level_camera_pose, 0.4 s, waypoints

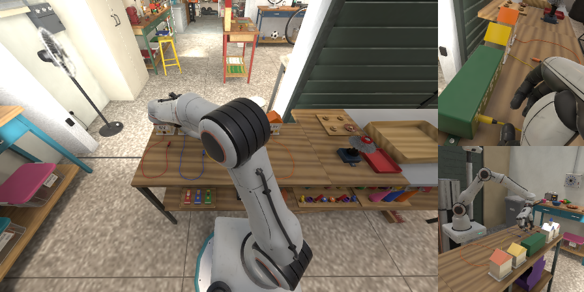R -86 576 577, 3 92 40, 100 0 -7, 15, tips 24 41 155, 24 92 157, 9 62 103, -14 56 90, -30 55 82. Camera 1516, 0 77 64, 100 0 0
R478644394503592540600500493015t500500500i500500500m500500500r500500500l500500500

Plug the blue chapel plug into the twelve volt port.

R476645373503593538600500492015t500500501m500500502r500500503l500500502
